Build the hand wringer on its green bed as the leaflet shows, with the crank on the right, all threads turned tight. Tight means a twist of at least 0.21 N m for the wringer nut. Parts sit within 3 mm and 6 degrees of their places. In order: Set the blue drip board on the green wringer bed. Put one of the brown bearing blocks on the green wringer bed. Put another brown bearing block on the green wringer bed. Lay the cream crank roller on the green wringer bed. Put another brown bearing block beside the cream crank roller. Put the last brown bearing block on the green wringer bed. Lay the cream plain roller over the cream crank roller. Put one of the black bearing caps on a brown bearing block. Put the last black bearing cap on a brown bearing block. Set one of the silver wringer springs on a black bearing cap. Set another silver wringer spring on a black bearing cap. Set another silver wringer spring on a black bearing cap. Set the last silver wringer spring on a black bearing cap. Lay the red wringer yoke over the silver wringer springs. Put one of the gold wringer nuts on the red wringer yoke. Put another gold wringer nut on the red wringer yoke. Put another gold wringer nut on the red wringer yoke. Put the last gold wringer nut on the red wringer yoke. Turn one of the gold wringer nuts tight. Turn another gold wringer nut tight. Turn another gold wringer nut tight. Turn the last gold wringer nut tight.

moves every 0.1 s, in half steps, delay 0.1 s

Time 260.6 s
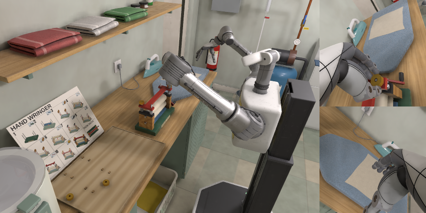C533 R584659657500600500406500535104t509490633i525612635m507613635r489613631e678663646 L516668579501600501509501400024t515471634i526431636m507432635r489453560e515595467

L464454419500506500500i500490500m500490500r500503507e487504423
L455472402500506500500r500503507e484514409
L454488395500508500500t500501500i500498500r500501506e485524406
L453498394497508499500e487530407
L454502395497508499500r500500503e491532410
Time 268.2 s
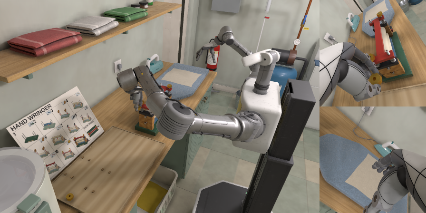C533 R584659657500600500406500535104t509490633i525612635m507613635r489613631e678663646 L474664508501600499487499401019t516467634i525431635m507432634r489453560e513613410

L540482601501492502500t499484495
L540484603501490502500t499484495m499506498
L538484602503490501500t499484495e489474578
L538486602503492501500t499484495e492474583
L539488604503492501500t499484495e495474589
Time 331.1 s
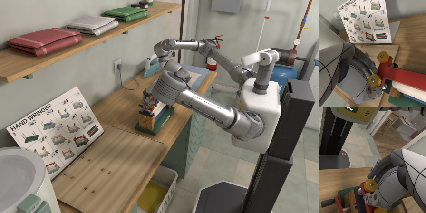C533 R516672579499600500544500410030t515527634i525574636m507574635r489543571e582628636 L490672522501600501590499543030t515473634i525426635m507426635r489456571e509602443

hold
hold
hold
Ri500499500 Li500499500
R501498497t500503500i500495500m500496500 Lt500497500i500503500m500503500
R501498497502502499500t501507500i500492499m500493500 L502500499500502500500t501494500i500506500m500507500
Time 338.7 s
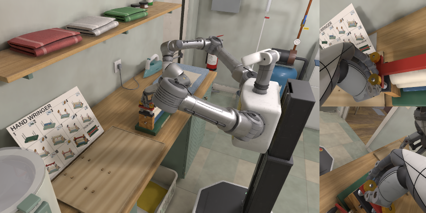C533 R516672579501600501487501401019t515532634i526568636m507567635r489544567e591625641 L490672522501600499599499488020t516468634i525432634m506432634r489457566e509604433

R504498498499606503500t502520494m500492497r500500497 L500498496503608501500t500484495i499508498r500499497
R504498500499604503500t502520494m500493497r500501497e559458505 L501498497504604498500t500485495r500499497
R504498498499600503500t502519494r500501497 L499498498504602498500t500486495i499509497
R504496495500600504500t502519494 L499498498504602498500t500486495r500499498
R504498495500600504500t502519494r500501498 L500498500503600501500t499487496i499510497
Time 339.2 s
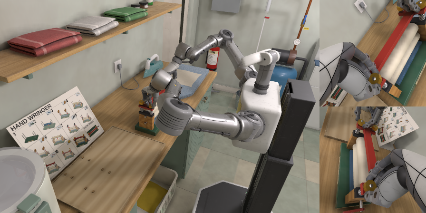C533 R516672579502600501413502451019t515532634i526567636m507567635r489545562e608615644 L490672521500600499549499413019t516466633i525430635m506432634r489456562e512612412

R504498495499600503500t501519494 L502498499503600501500t499487496i499511497r500499499e475550509
R502496495501590502500t501519494r500501499 L502498499504592498500t499486496m500503499r499498499
R502496495501570502500t501519494m500491496r499501499e452482473 L502498499503572496500t499486496
R503496496501546502500t501519494 L504496500501546497500t499486496
R504496498503522501500t501519494m499490496 Lt499487496
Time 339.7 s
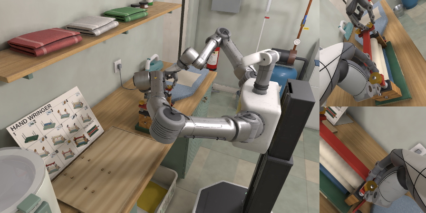C533 R516672578500600499403501523019t516532634i526566635m507569635r489546560e602611640 L489672521500600501476501403018t516466633i526429635m506433634r489453560e508622413

Rt501519494 L507498501500506500500t499485496i498513497m501504499
Rt501519494 Lt499485496
Rt501519495i498493498m500489496 Lt499485495i498513496
Rt501518495 L508498498t499484495i498514496
Rt501518495 Lt499484495
R504496500t501518494 Lt499484495
R505496502t501518494 Lt498484495
Rt501518494 Lt498484495
Rt501518494 Lt498484495
Rt501518494 Lt498484495
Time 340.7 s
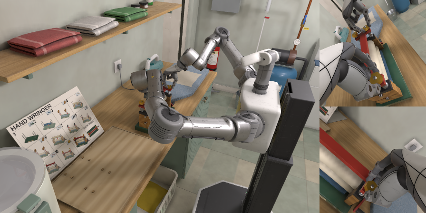C533 R517671578500600501404500528019t516533634i526566636m507569636r488546560e600610639 L489672522500600501471501404018t516466633i527430636m506435634r488453560e507624415

Rt501518494 L504498500500500500500t498484495
Rt500518494 Lt498484495m501503499
Rt500518495 Lt498484495
Rt500517495m499488495 Lt498484495i497514495
Rt500517495 L504498500t498484495
Rt500518495 Lt498484495i497515495
Rt500518495 Lt498484495
Rt500517495 Lt498484496m500502500
Rt500517494 Lt498484496
R503496501500498500500t500509498i499496499m500494498 L506498499500496500500t499492498i498507498m500501500
R503496501500490500500t500500501i500499500m500499500 L508498498498488501500t500500499i499500500m500500499
R505496502500476500500t500499500i500501500m500501500 L510498497497476499500t500501499i500499500m500499499
R505498502498460501500i500501500 L510498497497458499500
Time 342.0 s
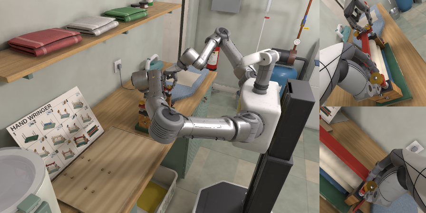C533 R516671578500600501403500523021t515531635i526567636m506570636r488546560e601610639 L489672522500600501476501403020t516468634i527429636m506434634r488453560e507623414

R505498502498444501500t500500499i500501499m500501499 L508498498498442501500t500500499i500499500m501499500
R503498501500432500500t500499500i500501500m500501500 L506498499500432500500t500501500m501499500
R503498501500436500500t499496500i499504500m500505500r500500501 L504498500500436500500t499504500i500495500m500496500e517472489
R500498500498452501500t499494500i499507499m500506500r500498505 L504500500501452502500t499505501i500496500m500493501r500502505
R500498500498470501500t499496500i499507499m500504500r501497507e505500502 L502498499501470502500i499498500m500493501r500501505
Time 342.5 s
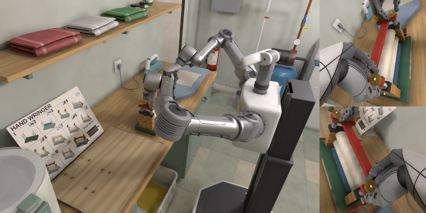C533 R517671579500600501403501474028t515528635i526572636m506574636r488546561e608614643 L490672522501600500526499403027t515471633i527426636m507430634r488453560e511617410

Rt500499500i500504500m500501500r501497507 Lm500496501r500501506
Ri501500500m500499500r501499506 Lr501501506
Ri500498500r500500504
R504498498 Lm500501500r501502504
Ri500499500 Lr500501502
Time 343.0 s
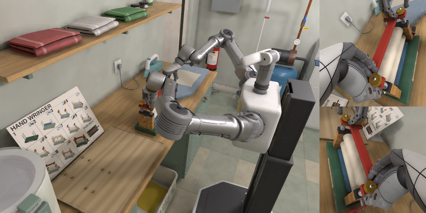C533 R517671579500600500406500465033t515526634i526576635m506575636r489543570e609614644 L490672521500600500534500406033t515474634i526425636m507424635r489456569e512615410

Rr500500501
R502500499 L504498500
hold
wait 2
Rt501504500i500497500m500496500 Lt500497500i500505500m500504500
Rt501506500i500495500m500494500 L504498500t501496500i500506500m500505500
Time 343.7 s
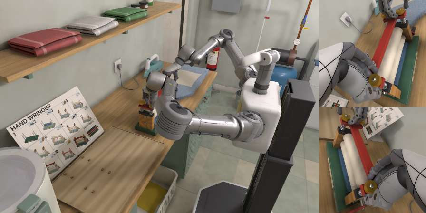C533 R517671579500600500406500466033t515526634i526575635m506575636r489543571e610614644 L490671522500600500534500406032t515474634i526425636m507425635r489456571e512615410

Rt501506500 Lt501496500i500506500m500505500
R502498499500502500500t501505500i500495500m500494500 L504498500500502500500t501496500i500507500m500505500
R502498499500506500500t500500499i500495500m500494500 L502498499500506500500t501496500i500507500m500505500
R501498497500510500500t500502499i500499500m500499499 L502498499500510500500t500495499i499504499m500503499
R504498498500522500500t501515496i499494498m500494497r500500498 L501500497500522500500t502482494i498509496m500508496r500500498
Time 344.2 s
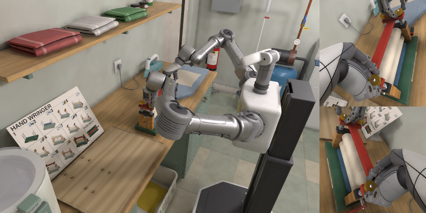C533 R517671579500600500405500468022t515531634i526569636m506568636r489543571e609614644 L490671522500600500531500405022t515470634i527433637m507431636r489456571e512615410

R504498498500538500500t503528490i498489496m500489494r500500497 L503500496500538500500t503469488i497515493m499513493r500500497
R503498496500560500500t504536485i497483494m500484492r500500497 L503498496500560500500t504467486i497518493m499515493r500500497
R502498495500578500500t504534486r500500497 L501498497500578500500t503467487i497520493m499516493r500500497
R502498495501588502500t504533486i497483494m499484493r500500497e441474465 L501496497500588500500t503469487r500500497
R502498495503590501500t504534486r500500497 L504496498500590500500t503469487r500500497
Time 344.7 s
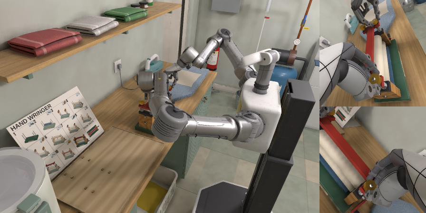C533 R517672579500600499401501516018t516534634i526568635m508567635r489543567e605613642 L490672522500600500484500401016t516466633i527433635m505434634r489456567e509620412

R502498495502590499500t504534485r500500497 L504498498500590500500t503469487r500499497e461542568
R499498494502586499500t504534485r500501497 L504498498500588500500t503470487r500499497
R500498496503572501500t504534485r500501497 L504498498499574498500t502470487r500499497
R500498496503554501500t504534485r500501497 L504498498499554498500t502470487r500499497e480514560
R500498496502532499500t504534485r500501498 L504498498498530501500t502470487
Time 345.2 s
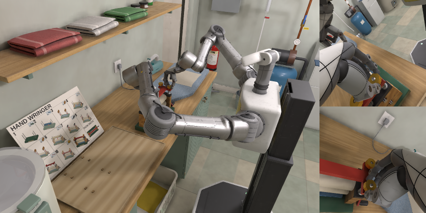C533 R517672579500600500435500576018t516533634i527568635m507567635r489544563e589605630 L489672522501600501424501435016t516466633i528433636m505434635r489455562e501629427

Rt504534485 Lt502470487r500499499
Rt504534485r500502499 L505496497498504501500t502469487i495520492r500499499
Rt504534485 Lt502469487
R501498497500500500500t504534485 Lt502469487
Rt504534485 Lt502469487
Rt504534485 Lt502469487
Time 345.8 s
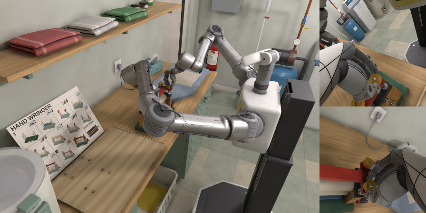C533 R517672579500600500441500581018t516534634i527568635m507567635r489547560e586604627 L489672522500600501419501442016t516466633i527433636m505434635r489454560e500629430

R501498497t504534485 Lt502469487
Rt503529488i497486495m499487494 Lt501473490i496517494m501512495
R500498496500494500500t501513496i498494498m500494498 L504498498498494501500t500489497i498507498m501505498
R497498495500484500500t500499500i500501500m500500501 L504498498498482501500t500501500i501500500m500500499
R498498496500460500500m500501500 L502498499498458501500i500499500m500499500
R500498496500436500500 L501498497500434500500m500499500e519482450
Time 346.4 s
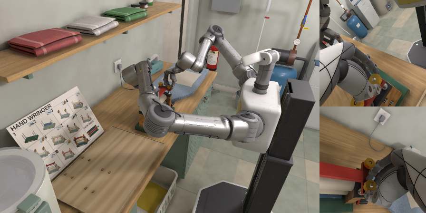C533 R517672578500600500434500575021t515532634i527569635m507569636r489547560e587604629 L490672522500600500424500435019t515469634i528433636m504433635r489454560e501629429

R501498497498414501500t500500499i500501500m500500499 L503498496500414500500t500500499i499499500m500499500
R504498498498400501500t500499500i500502500m500501499e575538558 L503498496501400502500t500501500i500498500m500498500e541454431
R504498503498398501500t499494500i500506500m500504499r500499502 L502498499501396502500t499505500i499494499m500494500r500501502
R504498503498400501500t499493500i499505500m500506499r500499505 L504496498501398502500t499507501i499493499m501492500r500501506
R501498502496414502500t499496500i499503500m500505500r500499506 L504498498503414501500t499505500i499496499m502494500r500503507
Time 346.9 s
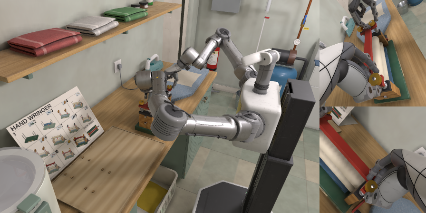C533 R517671578501600501400501505029t515528634i527573635m507573635r489546561e602612640 L490672522501600499495499400027t515471633i527427636m504428635r489454561e508620414

R501498502496436502500m500501500r500499506 L504498500504436503500t500501500i499499500m502498500r500502507
R500498500496462502500t500501500r500499505 L502498499504462503500t500499500r500501505
Rr500498504 L502498499501482502500r500500504
Rr500499503 Lm500501500
R502498499
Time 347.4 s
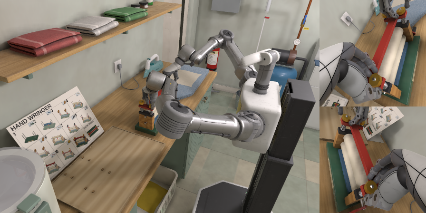C533 R517672578500600500406500465033t515526634i526575635m507575635r489544570e609616644 L490671522500600500535500406033t515474634i526424635m507424635r489457571e512614410

R502498499500500500500m500501500
Rt500503500i500497500m500497500
R502498499t501504500i500495500e495492494
R502498499502502499500m500496500e495492496
Rt501503500i500495500m500496500
R502498499500504500500t500503500i500495500
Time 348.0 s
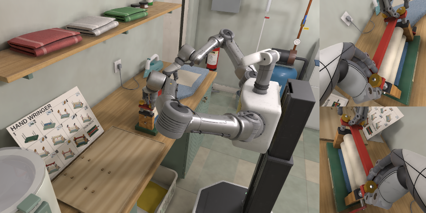C533 R517671578500600500406500466026t515529634i526571635m507572635r489544571e609614644 L490671522500600500535500406033t515474634i526424635m506425635r489457571e512614410

R502498499500506500500t500503500i500495500m500496500
R502498499500516500500t500499500i500497500m500496500
R504498498500530500500t500501500i499498500m500501500
R504500498500552500500t501515496i498493498m500495498r500500498
R504500498500572500500t503528491i497486495m499488495r500500497
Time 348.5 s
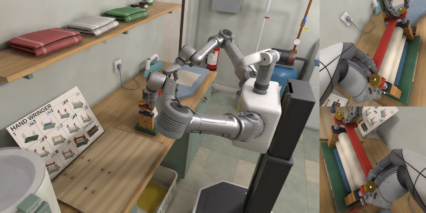C533 R517671578500600500403500477022t515529634i526567636m507569635r489544571e608614643 L490671522500600500535500406033t515474634i526424635m506425635r489457571e512614410

R502498499500582500500t504534486i497482493m499484493r500500497
R500498500502586499500t503532487r500500497e437472461
R501498502503588501500t503532487i496482493m500482492r500500497
R503498505503588501500t503531487i496485494r500500497
R504498507502588499500t503531487i497487495m499480492r500500497e430466440
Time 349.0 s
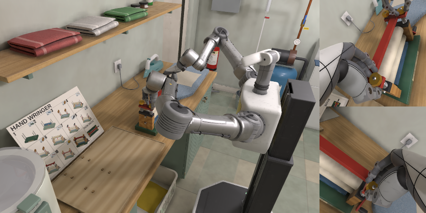C533 R516671577500600499411500545015t516535633i526562635m507570635r489544567e596609636 L489672521500600500535500406033t515474634i526424635m506425635r489457571e512614410

R506498508501588497500t503531487i498489496m497480491r500501497e435464437
R510498511504578498500t502528488m497479491r500501497
R512498510504560498500t502527488i498495498m496477489r500501497
R514498509501538497500t502527488i499498499r500501498
R514500509501518497500t503529487i498493496m498480491
